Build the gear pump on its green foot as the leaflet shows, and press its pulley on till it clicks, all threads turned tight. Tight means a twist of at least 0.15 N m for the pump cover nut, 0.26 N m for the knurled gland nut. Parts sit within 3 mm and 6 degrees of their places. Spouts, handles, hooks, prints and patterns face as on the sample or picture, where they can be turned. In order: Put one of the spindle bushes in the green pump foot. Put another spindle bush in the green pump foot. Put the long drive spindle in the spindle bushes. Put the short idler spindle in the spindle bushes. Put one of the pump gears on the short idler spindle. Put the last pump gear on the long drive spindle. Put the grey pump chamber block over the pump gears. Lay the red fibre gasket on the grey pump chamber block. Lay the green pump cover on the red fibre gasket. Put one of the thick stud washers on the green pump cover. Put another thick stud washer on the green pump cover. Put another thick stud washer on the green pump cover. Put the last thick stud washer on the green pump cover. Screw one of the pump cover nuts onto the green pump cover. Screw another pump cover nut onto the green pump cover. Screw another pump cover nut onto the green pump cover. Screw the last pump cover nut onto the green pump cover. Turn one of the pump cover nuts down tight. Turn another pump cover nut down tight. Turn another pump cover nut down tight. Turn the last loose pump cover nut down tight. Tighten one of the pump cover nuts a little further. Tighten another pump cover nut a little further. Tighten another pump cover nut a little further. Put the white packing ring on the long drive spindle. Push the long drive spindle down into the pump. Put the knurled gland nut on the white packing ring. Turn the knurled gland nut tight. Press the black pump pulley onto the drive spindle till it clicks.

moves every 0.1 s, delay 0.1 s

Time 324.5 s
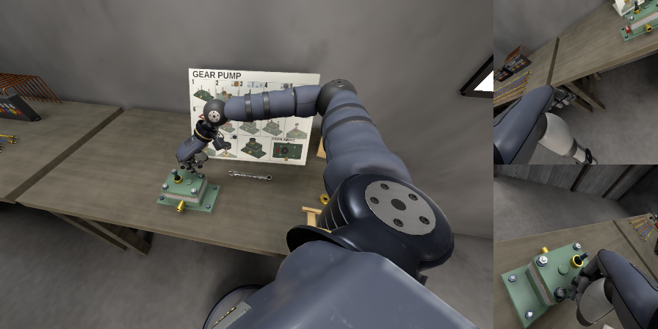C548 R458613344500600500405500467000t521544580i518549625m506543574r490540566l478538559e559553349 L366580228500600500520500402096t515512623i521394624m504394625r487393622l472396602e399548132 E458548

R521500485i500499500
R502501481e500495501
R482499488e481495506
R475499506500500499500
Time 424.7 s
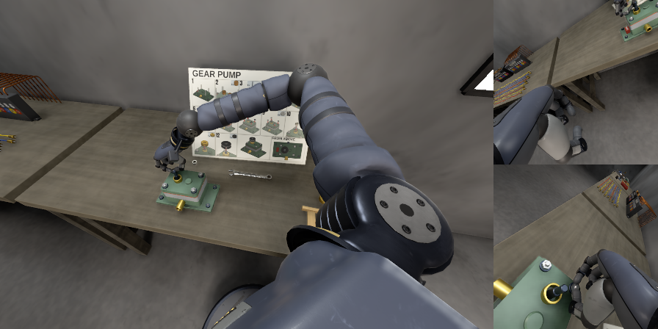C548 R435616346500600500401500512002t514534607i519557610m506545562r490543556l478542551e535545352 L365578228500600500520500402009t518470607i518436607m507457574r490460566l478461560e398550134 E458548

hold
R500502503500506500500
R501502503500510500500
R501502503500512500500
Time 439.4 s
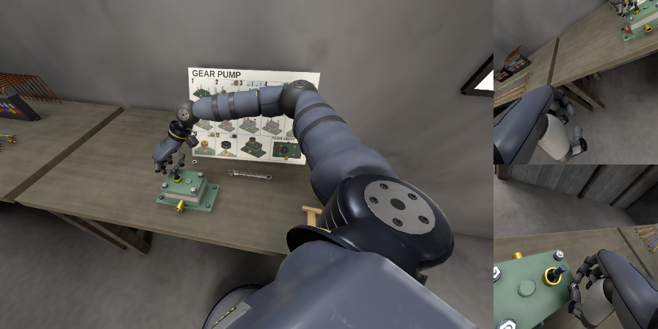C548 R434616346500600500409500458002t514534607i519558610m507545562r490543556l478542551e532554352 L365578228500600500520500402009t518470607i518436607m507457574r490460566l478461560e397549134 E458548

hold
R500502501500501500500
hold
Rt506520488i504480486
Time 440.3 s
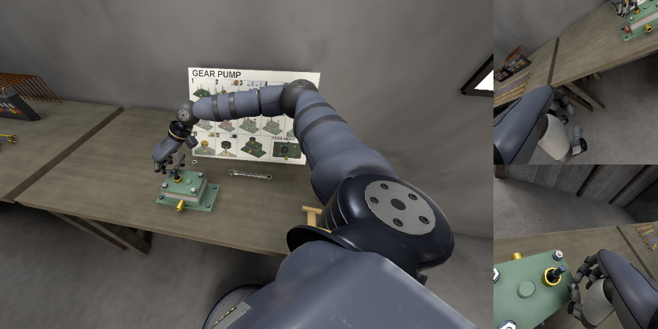C548 R434616346500600500409500459006t515531607i519560609m507545562r490543556l478542551e532553352 L365578228500600500520500402009t518470607i518435607m507457574r490460566l478461560e398549133 E458548

R500499500t502498500i499505499m500499506r500499505l501498505
R500496500t502500499m500500506r500498507l500498505
R500493500m500500506l500499504
R501491500m499500506r500499505l500499503
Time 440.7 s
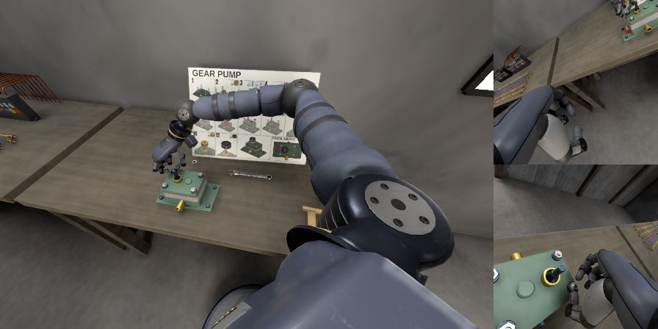C548 R434615346500600500409500459010t517529606i518565608m507544570r490541563l478539557e533553352 L365578228500600499520500402009t518470607i518436607m507457574r490460566l478461560e398549133 E458548

R501490500r500500502l501500502
R500493500r500500502l501500502
Rt501500500i500499499m500500501
hold
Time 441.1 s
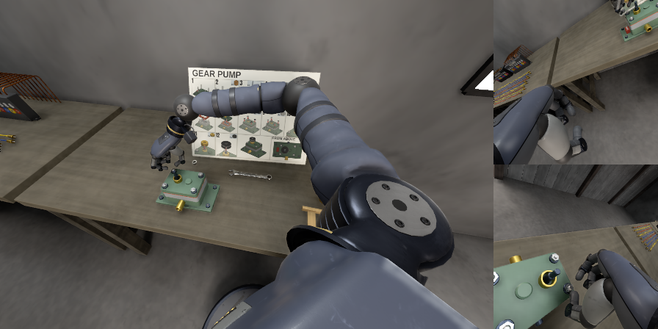C548 R434612346500600500409500459010t517529606i518564608m506544574r490540566l479539560e533552352 L365578228500600499520500402009t518470607i518436607m507457574r490460566l478461560e398549133 E458548

hold
R500498509t500497500i500504500
R501497521500501500500
R503505533
R506515541500502500500
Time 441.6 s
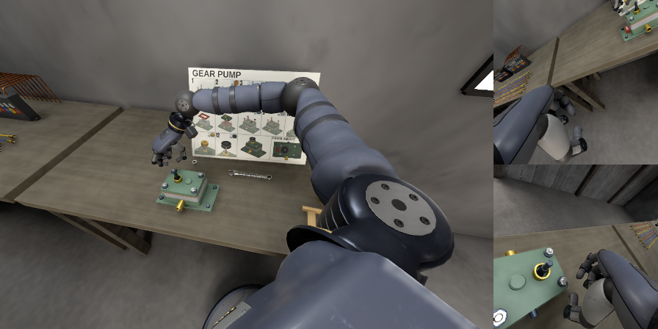C548 R435612355500600500408500460014t517526606i518568608m506544574r490540566l479539560e533553352 L365578228500600500520500402009t518470607i518436607m507457574r490460566l478461560e398549134 E458548

R512521544500503500500
R517523542500504500500
R516528535500504500500
R512532525501504500500e498513499
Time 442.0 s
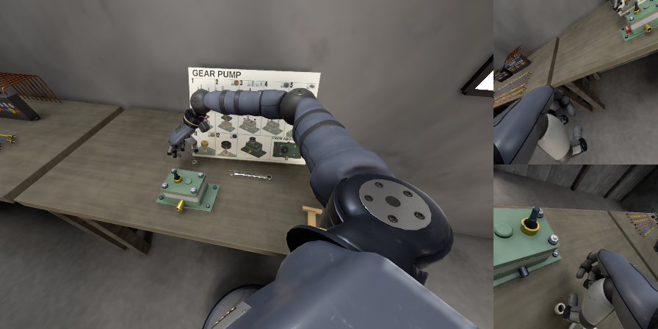C548 R441623372500600499406500465015t517526606i518568608m506544574r490540566l479539560e533561352 L365578228500600500520500402009t518470607i518436607m507457574r490460566l478461560e398549133 E458548

R505530513
R501523505
R500513500500500500500
hold
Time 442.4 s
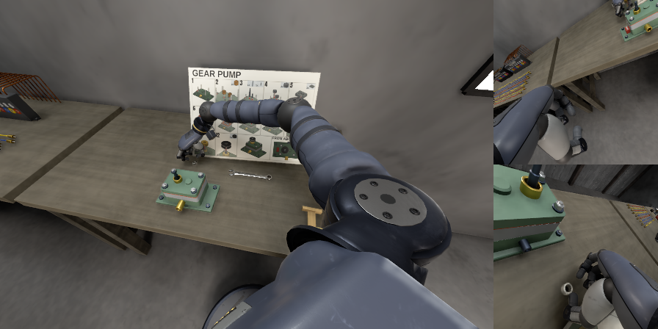C548 R443633375500600500406500467015t517526606i518568608m506544574r490540566l479539560e532565351 L365578228500600499520500402009t518470607i518436607m507457574r490460566l478461560e398549133 E458548

hold
hold
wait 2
R500503500
R501507500
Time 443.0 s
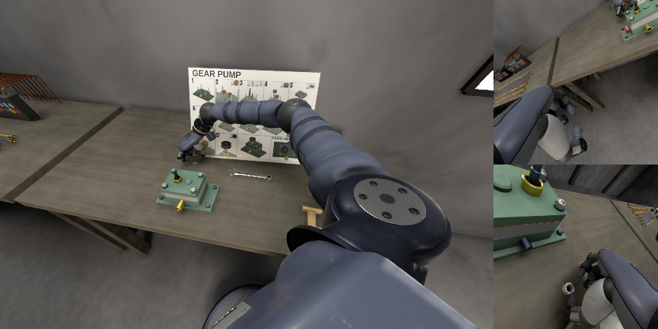C548 R443633375500600500406500467015t517526606i518568608m506544574r490540566l479539560e532565351 L365578228500600499520500402009t518470607i518436607m507457574r490460566l478461560e398549133 E458548

R501511500
R500512500
R500510500
R500507500
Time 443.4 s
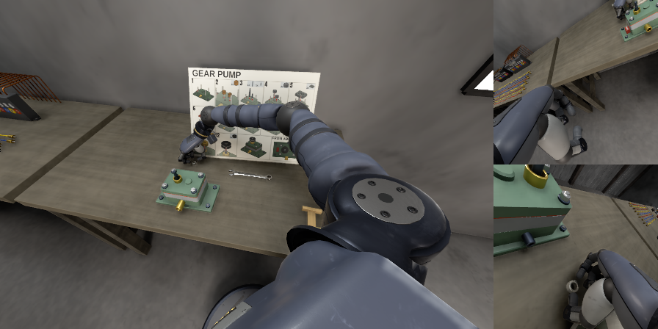C548 R443638375500600500406500467015t517526606i518568608m506544574r490540566l479539560e531568350 L365578228500600499520500402009t518470607i518436607m507457574r490460566l478461560e398549133 E458548

R500504499
hold
Ri499500500
hold
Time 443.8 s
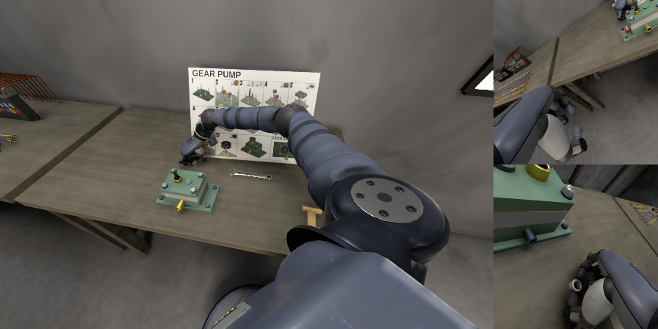C548 R443639375500600500406500467014t517526606i517568607m506544574r490540566l479539560e531568350 L365578228500600500520500402009t518470607i518436607m507457574r490460566l478461560e398549133 E458548

Rt500504500i500496500
Rt500505500
Ri500495500
Ri500495500
Rt500501500
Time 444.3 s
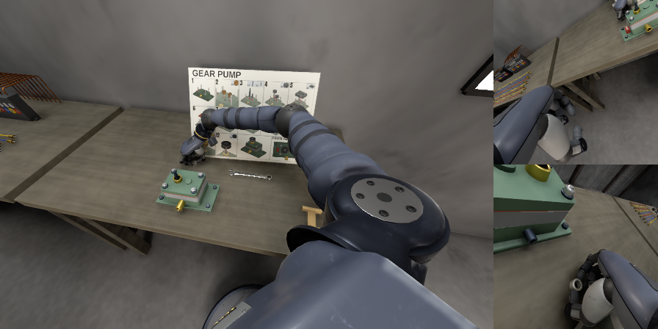C548 R443639375500600500406500467008t517531606i518563608m506544574r490540566l479539560e531568350 L365578228500600500520500402009t518470607i518436607m507457574r490460566l478461560e398549133 E458548

Rt500499499i500498499
Rt501507496i502493496m500500498r500500498l500500498
Rt502514493i503487493m500500497r500500497l500500497
Rt502515493i503486493m500500497r500500497l501500497
R500496500t501516493i502484492m500500497r500500497l501501497
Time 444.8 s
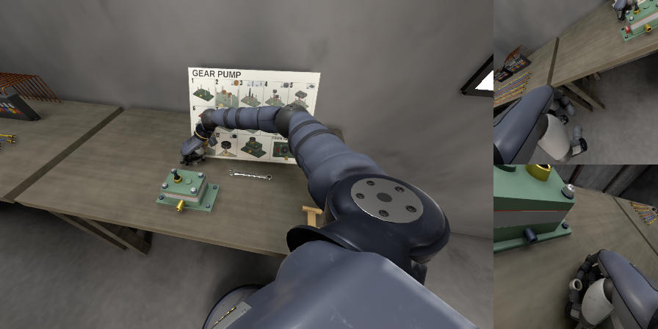C548 R443639375500600500406500467006t518532605i519562607m506544572r490540564l479539557e531568350 L365578228500600499520500402009t518470607i518436607m507457574r490460566l478461560e398549133 E458548

R500492500t501516492i501483491m500500497r500500497
R500489500t501517491m500500497r500500497l500500498
R500489500m500500497r500500497l500500498
hold
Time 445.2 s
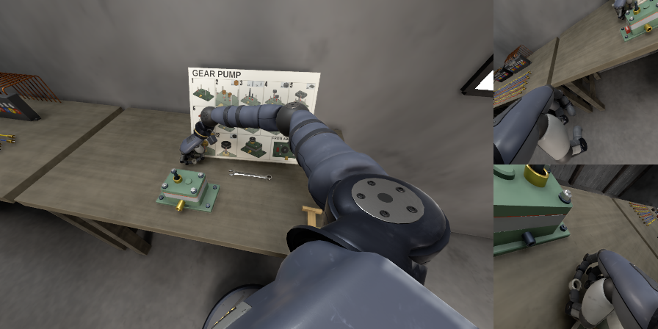C548 R443635375500600500406500467005t517532606i519562608m506544567r490540560l479540554e531567351 L365578228500600499520500402009t518470607i518436607m507457574r490460566l478461560e398549133 E458548

Rt503517491m500500497r500501497l500501498
R500500500
Ri503483489m500500497l500501498
R500498500
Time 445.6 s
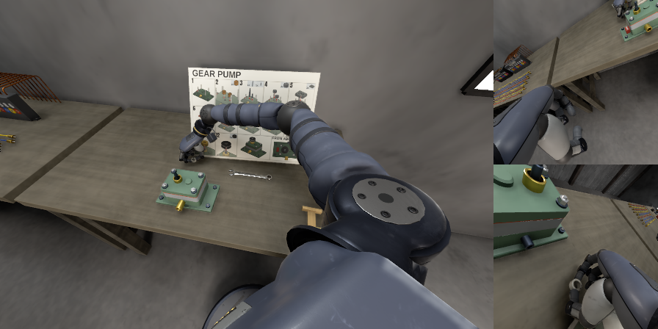C548 R443634375500600500406500467005t518532607i518561608m506544564r490541557l478541552e532566351 L365578228500600499520500402009t518470607i518436607m507457574r490460566l478461560e398549133 E458548

R500490498500497500500m500501499r499501499l500501499
R500480495500493500500e499489502
R500472488499489500500e500486502
R499468480499487500500r500502499e501486502
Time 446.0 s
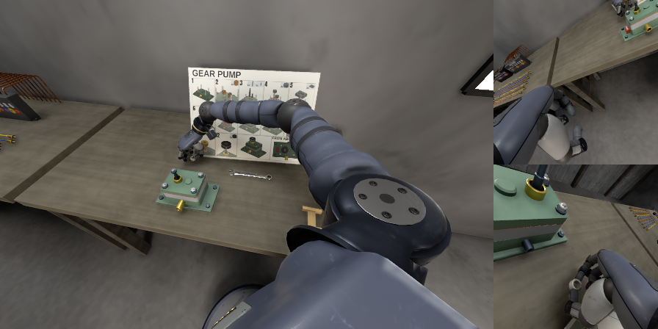C548 R442629374500600500408500461006t519532607i518561608m506545563r490542556l478542551e532563351 L365578228500600499520499402009t518470607i518436607m507457574r490460566l478461560e398549133 E458548

R498466472499485500500e500487502
R498466467498484500500e498486502
R498467467498484500500
R497469468499484500500
